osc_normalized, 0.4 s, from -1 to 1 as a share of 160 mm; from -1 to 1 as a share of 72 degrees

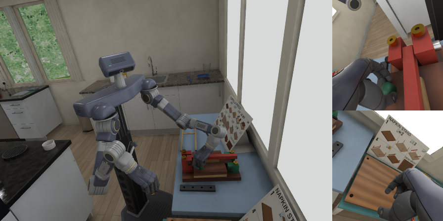R 415 -360 242, 0 0 -100, 99 17 0, 18, tips 15 24 125, 16 69 125, 7 44 74, -10 40 66, -22 39 59. L 509 6 93, 0 0 -100, 67 74 0, 25, tips 18 -31 124, 23 -69 125, 6 -72 125, -10 -40 63, -22 -39 58. Base. Camera 820 -789 887, -48 76 -43, 87 47 -13

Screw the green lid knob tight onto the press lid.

[-0.002, 0.001, 0.001, 0.000, 0.000, 0.000, 0.63, 0.000, 0.000, 0.000, 0.000, 0.000, 0.000, 0.000, 0.000, 0.000, 0.000, 0.000, 0.000, 0.000, 0.000, 0.000, -0.012, -0.002, -0.001, 0.001, -0.001, 0.238, 0.55, 0.000, 0.000, 0.000, 0.000, 0.008, 0.000, 0.000, 0.026, 0.000, 0.000, 0.000, 0.000, 0.000, 0.000, 0.000, 0.000, 0.000, 0.000]
